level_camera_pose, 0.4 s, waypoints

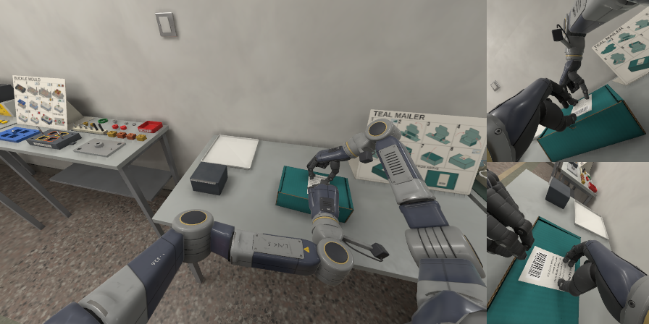R 287 447 470, -4 100 -6, -86 0 51, 35, tips 15 21 124, 24 72 126, 6 70 125, -10 40 66, -22 39 60. L 254 427 365, 22 67 71, -14 75 -65, 17, tips 15 -29 124, 24 -61 126, 7 -61 125, -10 -40 66, -21 -39 60. Base. Head -2 38. Camera 539, 0 62 78, 100 0 0
R572612368496600494414500551035t500500500i500500500m500500500r500500500l500500500 L563607341522567571486575435017t500500500i500500500m500500500r500500500l500500500 B500500500 E500500

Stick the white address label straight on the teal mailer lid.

R572615368497600492414502551043m499516505l501500500 L545601347519579559479561424014t500497500l500500499
